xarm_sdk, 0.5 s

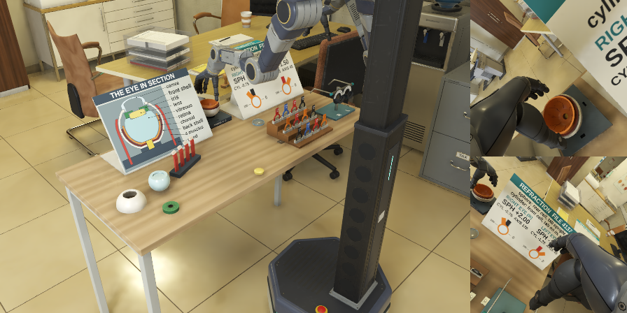R 350 -349 348, 0 0 -100, 100 0 0, 96, tips 15 -12 123, 21 106 124, 4 106 125, -13 107 122, -28 104 102. L 648 8 126, 0 6 -100, -97 26 2, 93, tips 15 7 124, 21 -101 125, 4 -101 125, -12 -101 122, -28 -100 105. Base. Camera -599 1264 891, 56 -64 -52, -76 -65 -2
right.set_servo_cartesian([349.6, -349.3, 347.8, -179.9, -0.1, 90.0])
right.set_gripper_position(850)
right.move_thumb(14.9, -12.0, 123.1)
right.move_index(21.1, 105.6, 124.2)
right.move_middle(3.9, 106.3, 125.3)
right.move_ring(-12.5, 106.7, 121.6)
right.move_little(-28.2, 104.4, 102.2)
left.set_servo_cartesian([647.8, 8.0, 125.7, 178.9, 3.1, -104.9])
left.set_gripper_position(824)
left.move_thumb(15.1, 7.3, 124.2)
left.move_index(21.1, -100.6, 125.2)
left.move_middle(4.2, -101.0, 125.1)
left.move_ring(-12.5, -101.0, 121.6)
left.move_little(-28.0, -99.9, 104.7)
base.move(0.0, 0.0, 0.0)

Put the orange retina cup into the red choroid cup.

right.set_servo_cartesian([348.7, -349.1, 348.1, -179.9, -0.1, 90.0])
left.set_servo_cartesian([654.7, 8.7, 113.6, 179.3, 3.0, -105.4])
left.move_index(21.1, -100.5, 125.2)
left.move_middle(4.2, -101.2, 125.1)
left.move_ring(-12.4, -100.3, 121.5)
left.move_little(-28.5, -100.2, 104.5)
base.move(-0.2, 0.2, 0.0)
